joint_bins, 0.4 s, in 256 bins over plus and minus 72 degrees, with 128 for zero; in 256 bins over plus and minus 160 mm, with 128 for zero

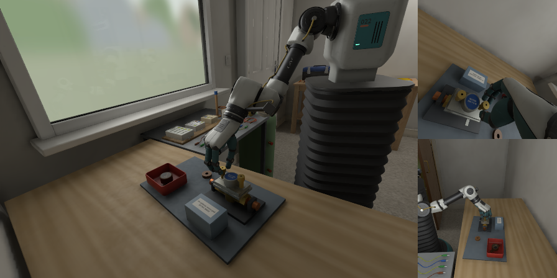R joints 17 26 94 3 -81 38, 505 -446 114, 0 0 -100, 78 -63 0, 20, tips 15 29 125, 24 64 125, 6 65 125, -10 40 64, -21 39 58. Torso joints 395. Base. Camera 962 -325 412, -87 -30 -40, -29 95 -8

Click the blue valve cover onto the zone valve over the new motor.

142 127 117 130 128 118 198 128 109 128 128 147 128 128 147 128 128 128 129 128 128 128 128 128 128 128
